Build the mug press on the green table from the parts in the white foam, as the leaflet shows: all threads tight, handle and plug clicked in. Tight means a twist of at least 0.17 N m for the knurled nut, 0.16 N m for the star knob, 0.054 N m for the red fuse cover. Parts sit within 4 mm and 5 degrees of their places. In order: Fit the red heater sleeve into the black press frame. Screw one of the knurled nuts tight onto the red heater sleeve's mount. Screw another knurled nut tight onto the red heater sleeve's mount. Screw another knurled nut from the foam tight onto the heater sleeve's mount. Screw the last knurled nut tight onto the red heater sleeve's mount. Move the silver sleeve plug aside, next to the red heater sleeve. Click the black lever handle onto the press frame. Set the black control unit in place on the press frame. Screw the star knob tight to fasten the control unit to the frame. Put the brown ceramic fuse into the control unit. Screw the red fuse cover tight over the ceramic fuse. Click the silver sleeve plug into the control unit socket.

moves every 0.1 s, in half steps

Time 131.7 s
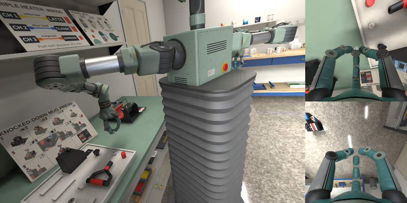C521 R651566529500600500443500582014t500485647i513508646m487507646e680512465 L424602425500600499480499402018t500517646i515491646m486492645e416507363

L508474637503536500500e468530612
L508474637501536499500
L508474637501536499500e482548606
L507472641501538499500
L507476638501536499500
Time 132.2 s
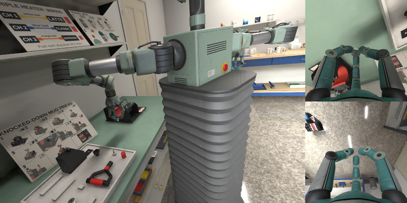C521 R651566529500600500443500582014t500485647i513508646m487507646e680513465 L425597455500600499454499411018t500517646i516491646m486492645e411511389

L505476637503536500500
L506476636501536501500
L505474634501536501500
L506474630501536501500
L504478612501530501500
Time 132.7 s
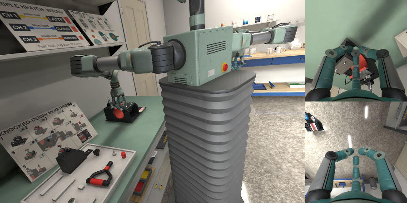C521 R651566529500600500443500582014t500485647i513508646m487507646e680513465 L427592484500600499433500426018t500517646i516491646m486492645e414509416

L504482588501524501500
L501488552
L501492523501508499500
hold
hold
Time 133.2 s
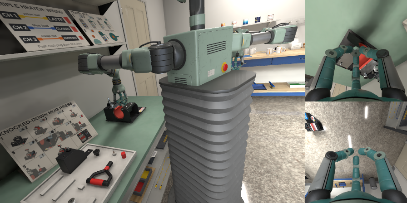C521 R651566529500600500443500582014t500485647i513508646m487507646e680513465 L427591493500600500427500432018t500517646i516491646m486492645e418509427

hold
hold
hold
hold
L500498494
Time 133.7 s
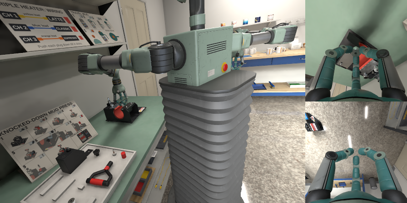C521 R652566529500600500443500582014t500485647i513508646m487507646e680513465 L427591493500600500427500432018t500517646i516491646m486492645e418509427

hold
hold
hold
hold
B500499500
B504492500
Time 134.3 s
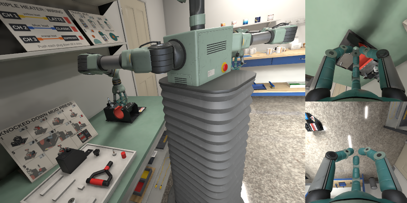C521 R652566529500600500443500582014t500485647i513508646m487507646e680513465 L427591493500600500427500432018t500517646i516491646m486492645e418509426

B509482500
B512476500
L508498510499500501500 B510480500
hold
hold
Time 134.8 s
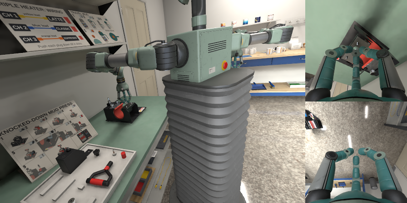C521 R657568541500600499443501582014t500485647i513508646m487507646e684513474 L432591504500600499427499432018t500517646i516491646m486492645e422509436

hold
hold
hold
Lt501489495i483510490
hold
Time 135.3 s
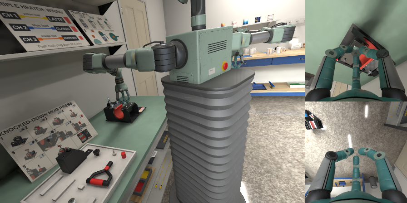C521 R655565536500600500443500582014t500485647i513508646m487507646e684513474 L430591500500600500427501432018t500517646i516491646m486492645e422509435

hold
hold
hold
hold
L498498496
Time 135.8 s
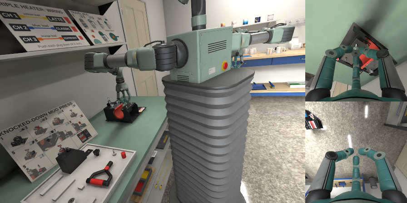C521 R656566538500600500443500582014t500485647i513508646m487507646e684513473 L431591501500600500427500432018t500517646i516491646m486492645e422509435

hold
L501502501
L499512504
L497522503
L497528500
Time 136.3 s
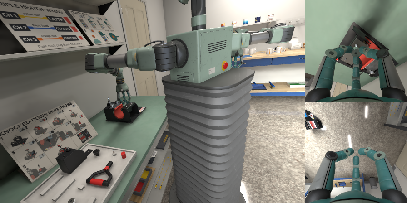C521 R656566538500600500443500582014t500485647i513508646m487507646e684513474 L431593502500600500427500432018t500517646i516491646m486492645e422510436

L499528499
L500526497
L501522499
hold
hold
